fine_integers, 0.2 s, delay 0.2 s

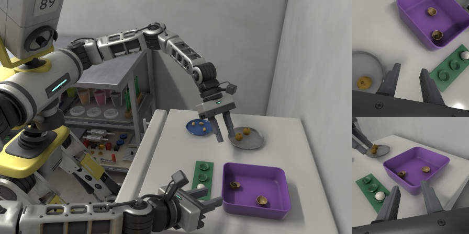R 610 -196 935, 59 72 -37, 80 -57 16, 38. L 622 57 927, 42 -44 -79, -72 -69 0, 36. Base. Camera 651 -635 1467, -22 80 -56, 97 24 -3
61028,-19635,93498,-20049,-11751,-14742,3765,62230,5713,92700,25313,-10792,8657,3582,0,0,0

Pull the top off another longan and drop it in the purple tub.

61036,-19635,93497,-20052,-11751,-14743,3765,64603,13913,91569,25128,-11074,8593,3582,-1,0,0
